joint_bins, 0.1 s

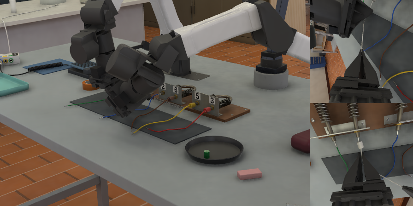R joints 7 27 95 65 85 9, 359 -240 842, -15 7 -99, 5 100 7, 6. L joints 33 64 42 40 42 61, 463 -145 883, -9 -82 -56, -27 56 -78, 1. Camera 1302 758 1293, -68 -65 -33, -68 73 -4

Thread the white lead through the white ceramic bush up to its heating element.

128 128 128 128 128 128 21 128 128 128 128 128 128 0
